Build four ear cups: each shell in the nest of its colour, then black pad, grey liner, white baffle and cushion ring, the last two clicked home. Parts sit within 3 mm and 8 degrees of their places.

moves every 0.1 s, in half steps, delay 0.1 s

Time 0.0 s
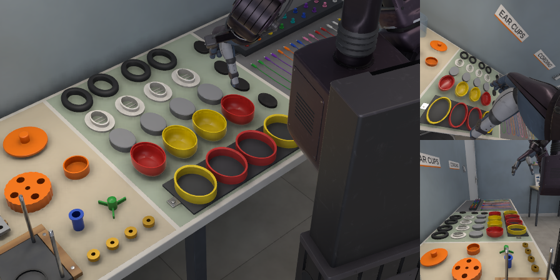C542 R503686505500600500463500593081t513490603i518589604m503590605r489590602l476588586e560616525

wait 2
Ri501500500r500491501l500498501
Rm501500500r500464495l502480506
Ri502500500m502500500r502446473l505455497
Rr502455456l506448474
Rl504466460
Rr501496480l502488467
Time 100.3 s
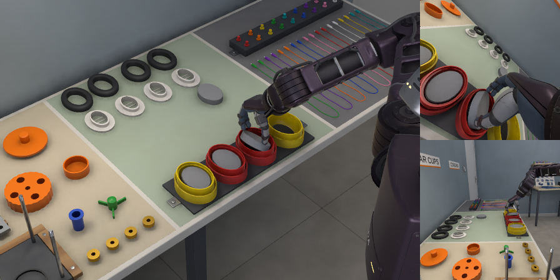C542 R521749530500600500440500580048t513505605i520565606m505565606r492534555l482532550e599684526

Rt500511500i500488500m500488500
Rt500511500i500494500m500494500
Rt500511500i500495500m500496500
Rt500511500
Rt500502499i500496499m500497499r500500499
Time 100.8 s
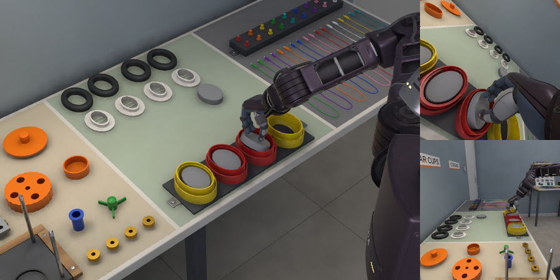C542 R521749530500600500440500580022t512519605i520553606m505553606r492534555l482532550e599684526

Rt500503500i500499500m500499500r500500501
R502506499t500503500r500500501
R506516498500496500500m500501500
R507524496500492500500
R505524496500492500500
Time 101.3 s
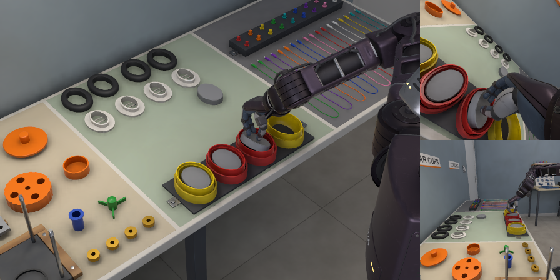C542 R521750530500600500439500579013t513526605i520551606m505551606r492534556l482532550e599684526

R500520497r500500499
R499514498500498500500
R500508503500498500500
R502502509e510506497
R503502513
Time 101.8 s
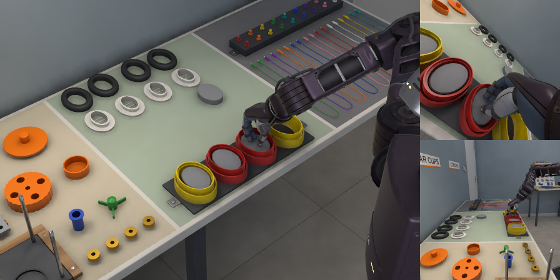C542 R522754531500600500436500577012t513527605i520551606m505552605r492534555l482532550e599685526

Ri500501500
R500494503
R499482498
R499476496t500490500i500510500m500510500
R498480491t500486500i500514500m500514500
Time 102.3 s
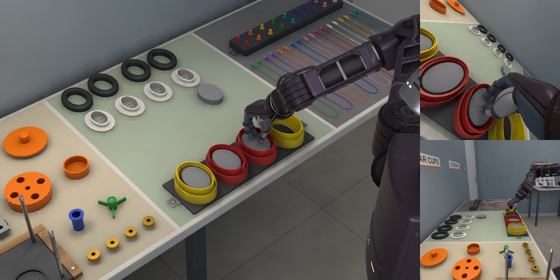C542 R522753532500600500436500577012t513527605i520552606m505552605r492534555l482532550e600685525

R498490491
hold
hold
hold
hold
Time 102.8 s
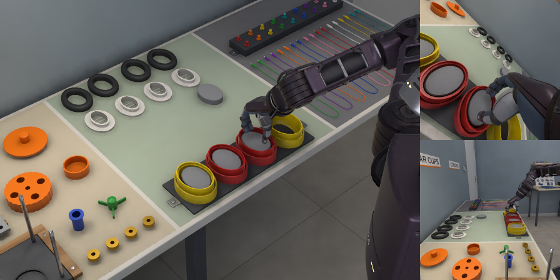C542 R522751531500600500436500577040t513513605i520566606m505566605r492534555l482532550e601685525

R488494520t500496500i500503500m500503500
R475490545t500484500i500515500m500515500
R464490569t500477499i500521500m500523500
R458492580
R456496587i500510498
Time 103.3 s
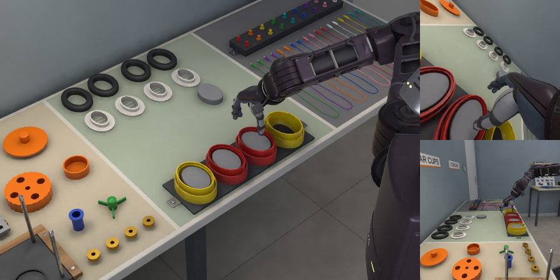C542 R517749541500600500436501577074t513496605i520582606m506583606r492534555l482532550e598684526

R454498588i500504499
R456500590
R456502590
R456504590
R456504587
